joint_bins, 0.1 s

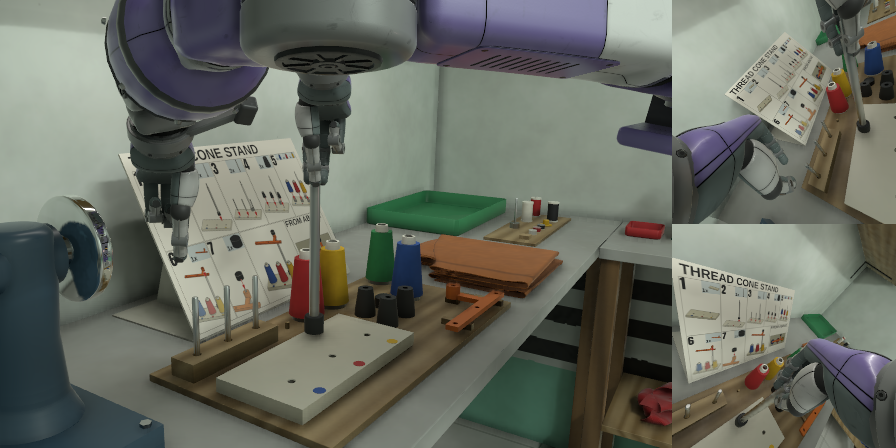R joints 130 -13 -97 67 79 -113 134, 510 100 253, 0 0 -100, 51 -86 0, 5, tips 14 37 124, 25 57 125, 6 58 126, -10 43 56. L joints 126 62 -107 90 105 -45 -18, 577 273 183, 0 0 -100, -77 64 0, 10, tips 15 -29 124, 15 -64 125, 6 -43 75, -10 -40 66. Torso joints 418. Base. Camera 41 734 360, 55 -81 -21, -82 -57 1

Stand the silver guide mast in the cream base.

129 131 128 134 126 131 124 16 127 126 128 128 129 128 128 129 128 128 128 128 128 128 128 128 128 128 128 27 128 128 128 128 128 128 128 128 128 128 128 128 128 128 128 128
